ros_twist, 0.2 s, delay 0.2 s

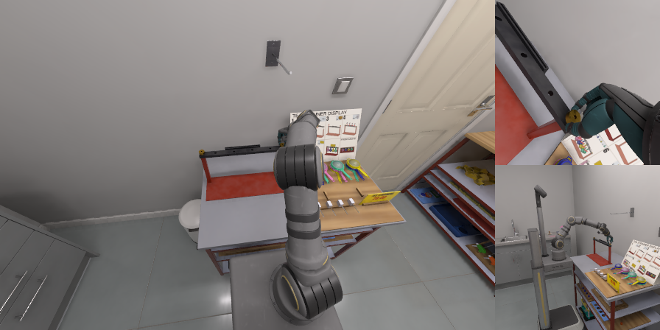R 592 -97 1048, 0 0 -100, 98 20 0, 11, tips 9 21 104, 16 53 105, 5 36 61. Base. Head -8 47. Camera 19 148 1554, 67 -9 -73, -14 -99 0

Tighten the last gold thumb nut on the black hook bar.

twist: {linear: {x: 0.000, y: 0.000, z: 0.000}, angular: {x: 0.00, y: 0.00, z: 0.00}}
gripper: {position: 0.017}
thumb: {thumb_x: -0.010, thumb_y: -0.055, thumb_z: 0.010}
index: {index_x: -0.003, index_y: 0.049, index_z: 0.008}
middle: {middle_x: 0.000, middle_y: 0.000, middle_z: 0.000}
cmd_vel: {linear: {x: 0.000, y: 0.000}, angular: {z: 0.00}}
head: {pan: 0.00, tilt: 0.00}
